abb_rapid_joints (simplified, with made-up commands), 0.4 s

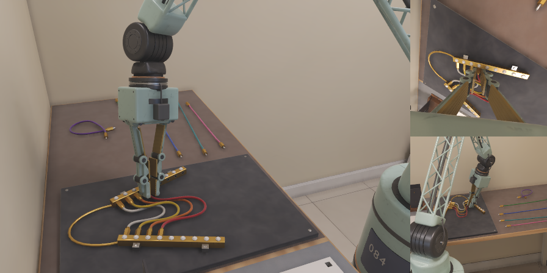R joints 33 35 114 30 40 9, 647 -276 42, 11 31 -94, -91 -35 -22, 13. Torso joints 7. Base. Camera 751 385 547, -31 -82 -48, -94 34 2
MoveAbsJ [33.4,35.1,113.7,30.2,39.7,9.2], v10, fine, tool0;
g_MoveTo 13.1;
Set_torso [7.3];
Set_base [0.0,0.0,0.0];

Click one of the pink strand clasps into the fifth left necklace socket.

MoveAbsJ [33.3,34.6,114.0,29.7,39.3,10.2], v10, fine, tool0;
g_MoveTo 24.8;
Set_base [0.1,-0.1,0.0];
